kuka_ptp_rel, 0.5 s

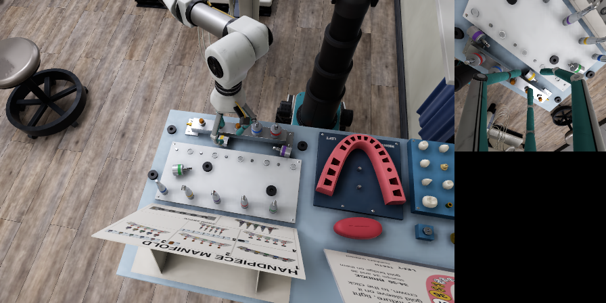R joints 40 55 -49 122 61 -104 133, 481 -301 103, 2 -8 -100, 18 -98 8, 49, tips 0 -30 199, 28 16 200, -26 15 199. Torso joints 491. Base. Camera 905 -147 868, -42 -17 -89, -22 97 -8

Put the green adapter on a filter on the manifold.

PTP_REL {A1 4.46, A2 -1.79, A3 -5.80, A4 -19.28, A5 -7.42, A6 8.10, A7 -32.79}
GRIP(48.4)
